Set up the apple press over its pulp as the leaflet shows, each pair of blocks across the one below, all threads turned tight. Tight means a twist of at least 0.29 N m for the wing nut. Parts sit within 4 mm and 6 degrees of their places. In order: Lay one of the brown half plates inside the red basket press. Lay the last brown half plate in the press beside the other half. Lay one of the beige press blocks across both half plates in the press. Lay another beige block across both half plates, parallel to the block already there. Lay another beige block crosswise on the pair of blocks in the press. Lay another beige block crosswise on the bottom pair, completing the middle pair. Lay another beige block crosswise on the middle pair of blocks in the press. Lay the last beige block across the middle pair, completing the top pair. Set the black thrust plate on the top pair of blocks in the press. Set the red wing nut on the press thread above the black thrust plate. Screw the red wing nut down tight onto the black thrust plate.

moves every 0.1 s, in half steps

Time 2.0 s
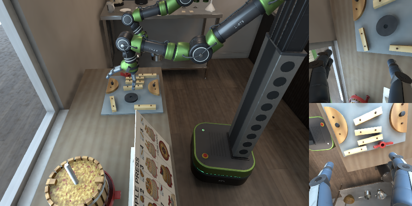C542 R480657546500600500401500513126t500425646i512574647m488574647e544571552 L456657466452588506587548489126t500575645i512426647m488426647e554604454

R508496500 L502498500t500499500i500501500m500501500
R494502501500500510500e508520500 L502494499500504502500t500491500i500509500m500509500
R471510499498502524500 L499488498501508504500t500488500i500512500m500512500
R459518498500502535500 L496478493502514507500t500489500i500511500m500511500
R459516498498502541500 L492468490502522511500t500489500i500511500m500511500
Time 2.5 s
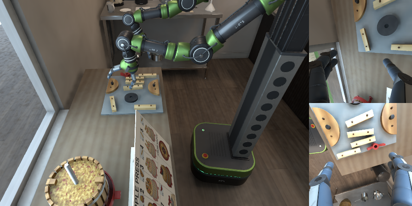C542 R474660546487599500402487513126t500425646i512574647m488574647e547578552 L455655466451587509585550485107t500563646i512439647m488439647e554604454

R471510499499500545500 L493462486501528513500t500489500i500511500m500511500
R487500501497500547500 L494456484501532515500t500489500i500511500m500511500
R512494501499500547500 L496454483501534515500t500489500i500511500m500511500
R543492502497500547500 L498450481500536516500t500489500i500511500m500511500
R583496504497500545500 L501450480498538516500t500489500i500511500m500511500
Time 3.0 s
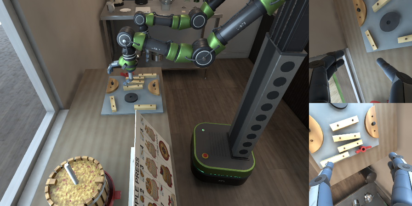C542 R474660546456590498411457514126t500425646i512574647m488574647e566603553 L454646463446581522573559466074t500546646i512455647m488455647e556606451

R626498506498500541500 L506448477496538516500t500489500i500511500m500511500
R659506508498500533500 L510448478496538516500t500489500i500512500m500512500
R681516507499500522500 L512448476494538515500t500488500i500512500m500512500
R692530507 L514450475492536515500t500488500i500512500m500512500
R692542507500500502500 L517452473490536514500t500497499i500502499m500502499
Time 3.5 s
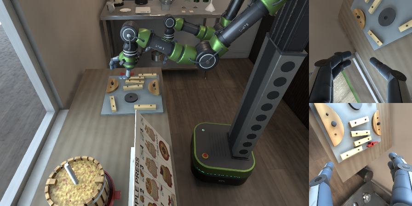C542 R508663547440580497421441514126t500425646i512574647m488574647e607626555 L455635458445576535554564445041t500529646i512472647m488472647e559608447

R689550509502500492500 L521454474490536514500t500490497i500508498m500508498
R687558508501500486500 L523454473488536514500t500495500i500505500m500505500
R685562508501500480500 L526454471487536513500t500491498i500507499m500507499
R683566507501500478500 L528456470487536513500t500500501i500500501m500500501
R673580507501500471500 L533458467485536513500t500497500i500503500m500503500
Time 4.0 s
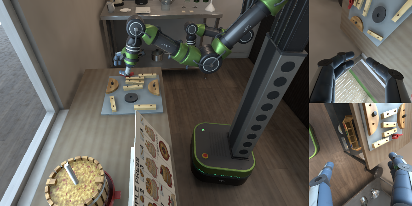C542 R547676549449586498415450514126t500425646i512574647m488574647e643628556 L460626452448574542531563428028t500522644i512477646m488477646e561610444

R655604507501500463500 L535460465483536510500t500491497i500508498m500508498
R636626506503500455500 L537460466481534510500t500501501i500501500m500501500
R626640506502500451500 L537462466481534510500i500498501m500498501
R624640505502500451500 L540464464481532510500
R631634505502500451500 L544464463479532509500
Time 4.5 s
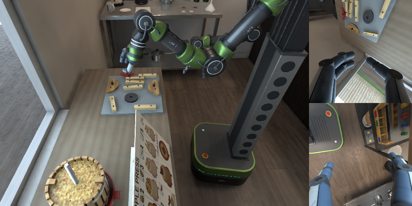C542 R573700550476597499404476514126t500425646i512574647m488574647e654625557 L467619445453576545509555417027t500523645i512478647m488478647e565613441

R639624505502500451500 L548464462478532507500
R647616505504500451500 L551464461476532506500t500501500
R655604507504500451500 L551466459476532505500
R663592509502500451500 L551468459476530505500
R669580508502500451500 L553468459474530504500
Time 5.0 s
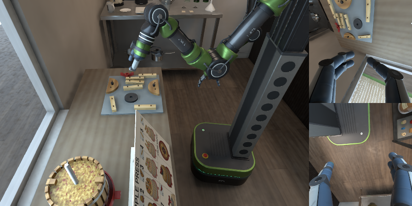C542 R605725552511599501401510513126t500425646i512574647m488574647e655625557 L477611437459581542487540409029t500524646i512477647m488477647e568614439

R673568507502500451500 L555470458472528504500
R677556508502500451500 L556470456472528504500
R681542507502500451500 L558470456471528501500
R683530507502500449500 L558470454471526501500
R683518507502500449500 L560472455469526501500
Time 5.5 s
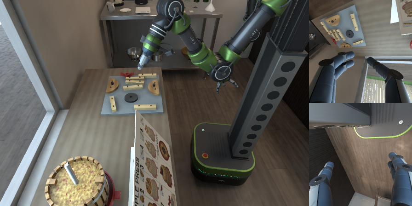C542 R647737553548588502413548514126t500425646i512574647m488574647e654626557 L490605426466589531465518408029t500524646i512477647m488477647e571616437

R661508508502500449500 L560474457469524499500
R620502506504500451500 L557476458472522497500
R573494503503500455500 L550478465476518498500
R541488502503500464500 L540484471480514497500
R522484501500500473500 L529488480486510499500
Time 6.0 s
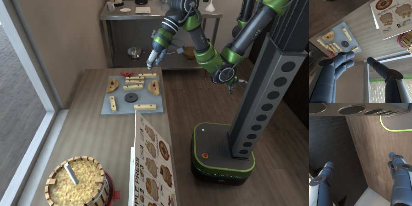C542 R668736554573568504433572515126t500425646i512574647m488574647e641628556 L501601418470594518453502412029t500524646i512477647m488477647e575618436

hold
R506494499
R504498499500500498500
R502500500
hold
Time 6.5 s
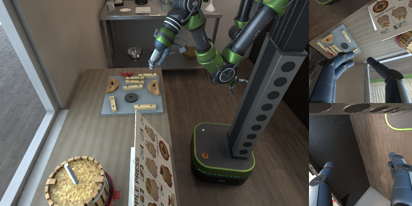C542 R669735554576564504436575515126t500425646i512574647m488574647e635628556 L502600417470594517451500413029t500524646i512477647m488477647e575618435

hold
hold
hold
hold
L506496501
hold
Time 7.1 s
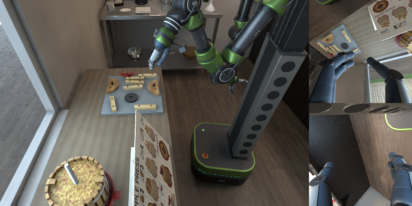C542 R669735554576564504436575515126t500425646i512574647m488574647e635628556 L502600417470594517451500413029t500524646i512477647m488477647e575618435

hold
hold
hold
B506501501
B517503503
B529505505
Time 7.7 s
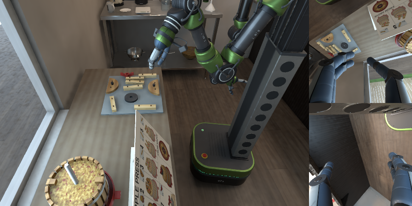C542 R668735554576565504436575515126t500425646i512574647m488574647e632628556 L502600417470594517452500413029t500524646i512477647m488477647e572618435

B540507506
B548509508
B553510509
B554510509
B552510508
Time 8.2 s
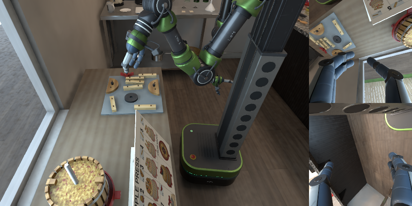C542 R638735553576564506436575513126t500425646i512574647m488574647e604628554 L476600411470594516454501411029t500524646i512477647m488477647e549618431

B546509507
B538507506
B527505505
B515503503
hold
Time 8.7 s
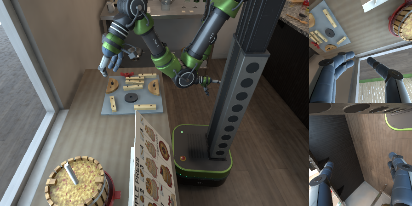C542 R618735552576564508436576512126t500425646i512574647m488574647e585628552 L459601406470594515456501410029t500524646i512477647m488477647e532618428

hold
hold
hold
hold
hold
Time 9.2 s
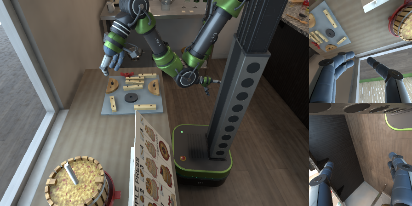C542 R619735552576564508435575512126t500425646i512574647m488574647e585628552 L460600406470594515456500410029t500524646i512477647m488477647e532618428

hold
hold
hold
hold
hold
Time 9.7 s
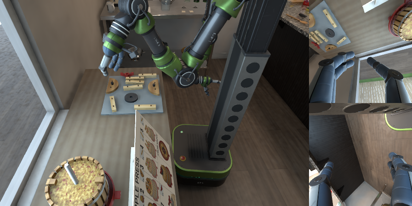C542 R619735552576564508435575512126t500425646i512574647m488574647e585628552 L460600406470594515456500410029t500524646i512477647m488477647e532618428

hold
hold
R502508501e500508500 L502508501e500508500
R502524501e500524500 L504522501e500524500
R502544501e490540499 L504540501e502542501
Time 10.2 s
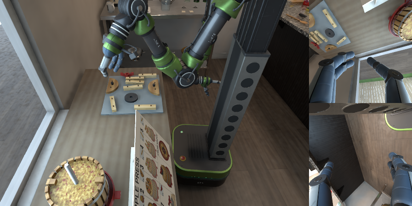C542 R619736552576564508435575512126t500425646i512574647m488574647e585630552 L460602406470594515456500410029t500524646i512477647m488477647e532619428

R500560500e457552496 L504556501e506554502
R500566500e435554493 L502562501e508558502
R500562500e449554495 L502562501e506558502
R502556501e482554499 L502556501e502556501
R502554501e496554499 L504552501e500554500
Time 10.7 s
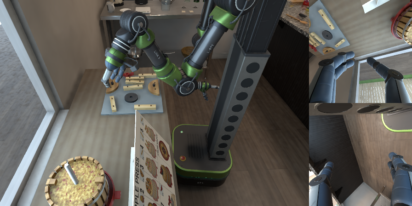C542 R619749552576564508435575512126t500425646i512574647m488574647e576641551 L460614406470594515456501410029t500524646i512477647m488477647e533631429

R502554501e500554500 L504550501e500554500
R502548501e541554504 L504544501e494550498
R502534501e569546506 L502530501e489540497
L502514501
hold
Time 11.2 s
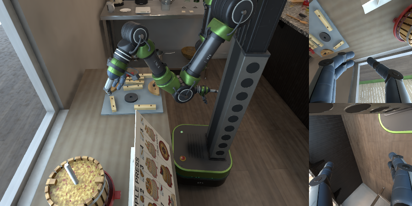C542 R619757552576564508435575512126t500425646i512574647m488574647e585651552 L460622406470594515456501410029t500524646i512477647m488477647e532640428

hold
hold
R500500500
hold
L501500502500498500500
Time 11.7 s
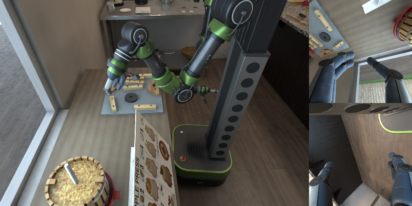C542 R619757552576564508435575512126t500425646i512574647m488574647e585651552 L460623406470594515456500410029t500524646i512477647m488477647e532641428

L502502507498488499500
L500506515498472501500
L498512529492448506500
L494518542486428512500
L491526558476410524500
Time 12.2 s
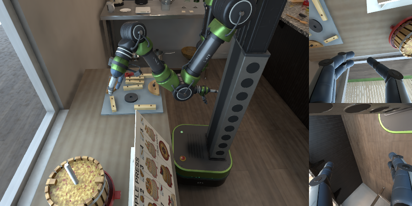C542 R619757552576564508435575512126t500425646i512574647m488574647e585651552 L459625411463593500486495401029t500524646i512477647m488477647e533642434

L488532569468404536500
L487536578469412553500
L485540583476426566500
L485544585501448573500
L484548589530468576500
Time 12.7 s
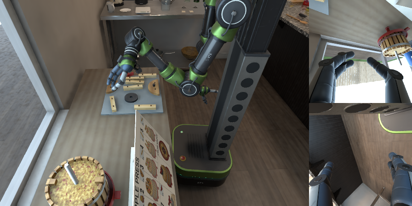C542 R619757552576564508435575512126t500425646i512574647m488574647e585651552 L455633427440570463545491411030t500524646i512477647m488477647e546647447

L481550590559480574500
L480552594584486569500
L476554599605482561500
L475554603619476548500
L474552607626466532500
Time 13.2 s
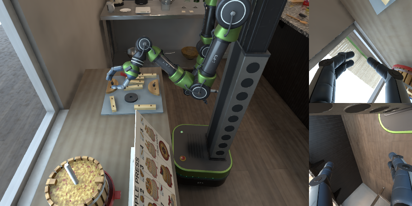C542 R619757552576564508435575512126t500425646i512574647m488574647e585651552 L449644448415551491545564438030t500524646i512477647m488477647e559650445

L474552609628460513500
L473550611621452492500
L471550612614446476500
L468548614602440458500
L468548614591436442500
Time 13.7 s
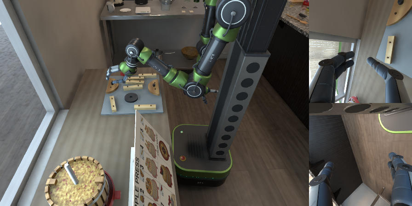C542 R619757552576564508435575512126t500425646i512574647m488574647e585651552 L443655470419559502558580515030t500524646i512477647m488477647e552648447

L468546614576436429500
L467544611562436418500
L466544607542442415500
L467542603524450413500
L472538592506472425500
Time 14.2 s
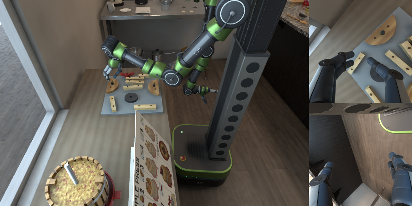C542 R619757552576564508435575512126t500425646i512574647m488574647e585651552 L437667493461592503568526569030t500524646i512477647m488477647e526637455

L476532580494492436500
L479528569488502448500
L481528563491496460500
L482530559493482469500
L485534558498462479500
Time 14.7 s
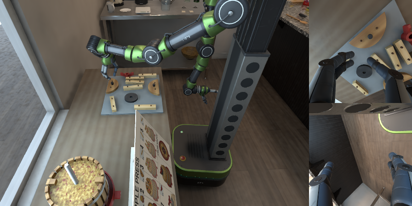C542 R619757552576564508435575512126t500425646i512574647m488574647e585651552 L433675508499600496568504573030t500524646i512477647m488477647e503614467

L485538558503432490500
L486544554506408502500
L486546548506398508500
L488544540505406510500
L491536529503424509500
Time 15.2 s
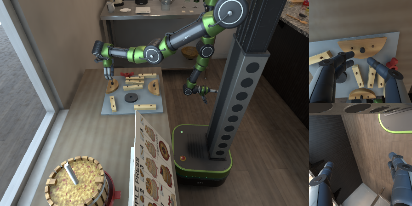C542 R619757552576564508435575512126t500425646i512574647m488574647e585651552 L429684520503600499511501599030t500524646i512477647m488477647e504614470

L495526517502448507500
L498514508502470507500
hold
L501500498501496502500
L502498499
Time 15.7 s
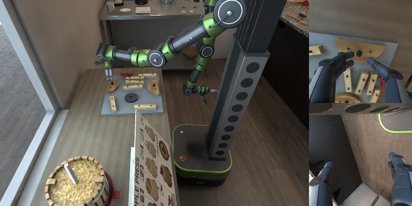C542 R619757552576564508435575512126t500425646i512574647m488574647e585651552 L429687522500600500492500600030t500524646i512477647m488477647e508619469

hold
hold
hold
L501498498
L501498496
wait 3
L503512497500504500500
L504524495500506500500
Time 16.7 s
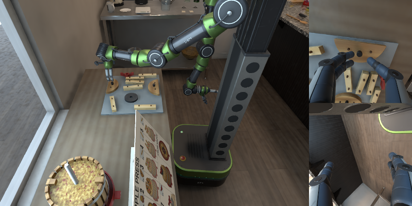C542 R619757552576564508435575512126t500425646i512574647m488574647e585651552 L429688522500600500493500600030t500524646i512477647m488477647e508619469

L504534495500506500500
L504538495500506500500
L503538497
L503536497
L502524499
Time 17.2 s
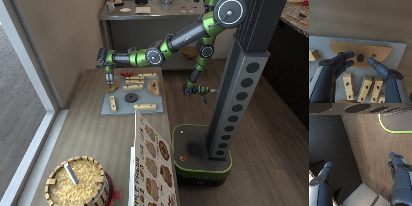C542 R619757552576564508435575512126t500425646i512574647m488574647e585651552 L429696521500600500497500600030t500524646i512477647m488477647e506616470

hold
hold
hold
hold
Lt500495500i500506500m500506500
hold
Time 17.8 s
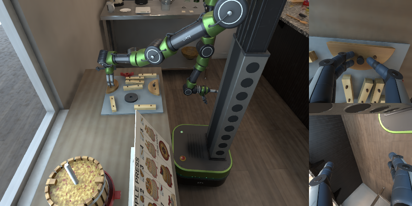C542 R619757552576564508435575512126t500425646i512574647m488574647e585651552 L429697521500600500497500600025t500522646i512479647m488480647e505615470

Lt500495500
Lt500495500i500506500m500506500
Lt500495500i500506500m500506500
Lt500495500i500506500m500506500
Lt500499500i500506500m500506500
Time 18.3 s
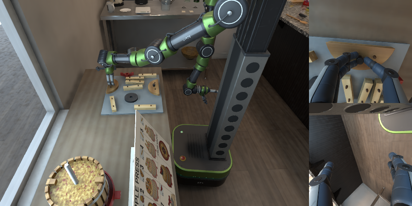C542 R619757552576564508435575512126t500425646i512574647m488574647e585651552 L429697521500600500497500600011t500516646i512488647m488487647e505615470

Li500506500m500506500
Lt500495498i500504498m500504498
Lt500485494i500509496m500509496
Lt500477489i500514493m500514493
Lt500476488i500516492m500517492
L501486498500498500500i500516492m500518491
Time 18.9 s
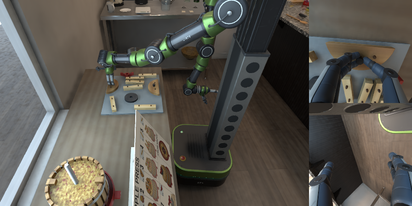C542 R619757552576564508435575512126t500425646i512574647m488574647e585651552 L429697521500600500497500600006t500513645i512491646m488490647e505615470

L499464498500492500500
L498440480
L500422450499494502500
L504414411
L506414376500498500500
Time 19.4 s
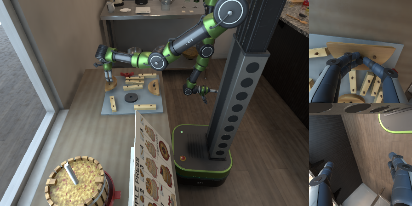C542 R619757552576564508435575512126t500425646i512574647m488574647e585651552 L428686515499600500493500600005t500513644i512491646m488490647e510623465

L508420354
L508426342
L510434336499496498500
L508440333499492498500
L508446333499482498500
